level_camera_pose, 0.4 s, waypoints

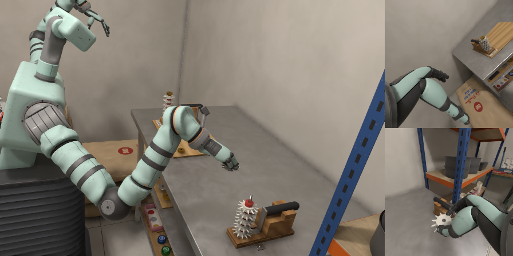R 159 436 704, 49 75 44, 67 1 -75, 17, tips 14 19 105, 12 59 106, 5 38 54. L -444 245 1481, 0 100 0, -92 0 -38, 81, tips 13 10 103, 18 -89 104, 3 -89 105. Base. Camera 619, 5 43 90, 99 -11 0
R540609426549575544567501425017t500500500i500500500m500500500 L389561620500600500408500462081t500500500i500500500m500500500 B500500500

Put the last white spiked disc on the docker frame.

R543606403553575539560500420002t500508498i501492498m500500499
